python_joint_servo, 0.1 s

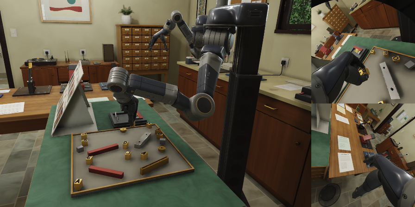R joints 93 72 -43 122 75 -108 27, 340 -400 312, 0 -1 -100, 97 -26 0, 96, tips 15 -12 123, 21 106 124, 4 106 125, -13 107 122, -28 104 102. L joints 60 44 -48 77 76 -114 -92, 419 309 81, 0 -7 -100, 11 99 -7, 8, tips 15 -30 124, 15 -62 125, 7 -45 63, -10 -41 57, -22 -41 51. Torso joints 581. Base. Camera 297 1156 446, 3 -95 -32, -100 -4 2
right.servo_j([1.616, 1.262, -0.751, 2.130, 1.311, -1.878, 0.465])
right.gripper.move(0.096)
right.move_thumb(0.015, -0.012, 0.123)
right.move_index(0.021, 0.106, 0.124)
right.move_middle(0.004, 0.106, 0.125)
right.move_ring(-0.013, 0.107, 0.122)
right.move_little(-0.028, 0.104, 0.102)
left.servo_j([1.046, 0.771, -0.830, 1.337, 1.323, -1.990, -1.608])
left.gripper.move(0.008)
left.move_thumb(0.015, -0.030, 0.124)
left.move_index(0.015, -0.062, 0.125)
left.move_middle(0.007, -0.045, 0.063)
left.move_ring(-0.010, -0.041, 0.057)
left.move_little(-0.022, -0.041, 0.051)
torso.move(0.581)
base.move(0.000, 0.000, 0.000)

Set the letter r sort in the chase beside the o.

right.servo_j([1.615, 1.262, -0.751, 2.129, 1.311, -1.878, 0.465])
left.servo_j([0.945, 0.876, -1.066, 1.310, 1.526, -1.945, -1.686])
left.gripper.move(0.000)
left.move_thumb(0.016, -0.044, 0.121)
left.move_index(0.017, -0.049, 0.121)
left.move_middle(0.007, -0.045, 0.062)
left.move_ring(-0.010, -0.043, 0.056)
left.move_little(-0.022, -0.042, 0.050)
